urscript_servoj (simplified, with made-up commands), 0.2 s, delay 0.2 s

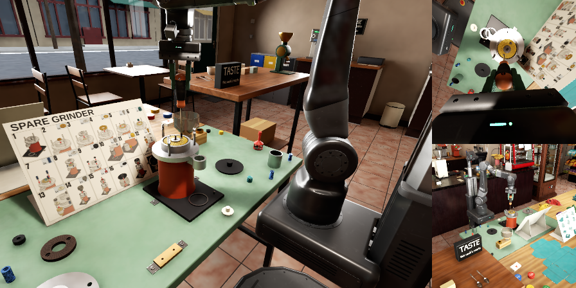R joints -25 17 79 0 84 -103, 476 127 366, 0 0 -100, 79 62 0, 31. Torso joints 407. Base. Camera -53 606 515, 56 -71 -43, -77 -64 5
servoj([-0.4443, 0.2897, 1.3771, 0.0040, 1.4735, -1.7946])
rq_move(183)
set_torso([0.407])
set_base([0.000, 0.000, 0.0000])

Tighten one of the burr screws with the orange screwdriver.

servoj([-0.4464, 0.2944, 1.3872, -0.0015, 1.4602, -1.3775])
rq_move(205)
set_base([0.000, 0.000, 0.0002])
